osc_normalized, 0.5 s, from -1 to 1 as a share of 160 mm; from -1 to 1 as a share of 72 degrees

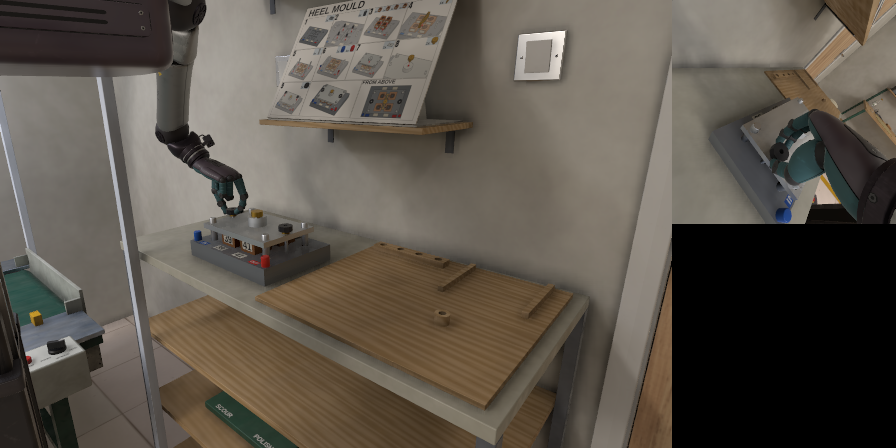R 407 424 107, 7 -11 -99, 58 -80 13, 23, tips 18 26 124, 23 65 126, 6 64 125, -10 43 56, -22 42 51. Base. Camera -9 -557 380, 58 76 -29, 80 -60 -1

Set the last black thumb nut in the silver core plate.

[-0.012, 0.015, 0.002, -0.028, -0.024, 0.020, 0.43, -0.011, -0.170, 0.050, 0.014, 0.110, 0.030, 0.002, 0.075, 0.020, 0.000, 0.000, 0.000, 0.000, 0.000, 0.000, 0.000, 0.000, 0.000]
